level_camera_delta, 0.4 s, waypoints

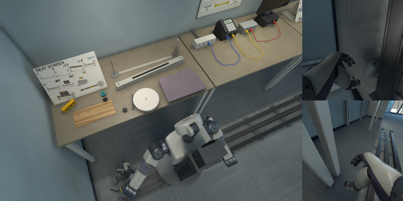R 573 1676 714, -27 87 42, 84 0 55, 60, tips 15 9 124, 24 84 125, 7 84 125, -10 40 66, -21 40 59. L -273 1856 263, -69 72 -5, -4 -11 -99, 54, tips 15 -12 124, 24 -82 126, 6 -81 125, -10 -40 66, -21 -39 60. Base. Camera 1962, 1 87 49, 100 -1 0

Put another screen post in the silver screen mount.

R500500500t500500500i500500500m500500500l499500500 L460579498503499503499t500500500i500500500m500500500r500500500l500500500 B500500500
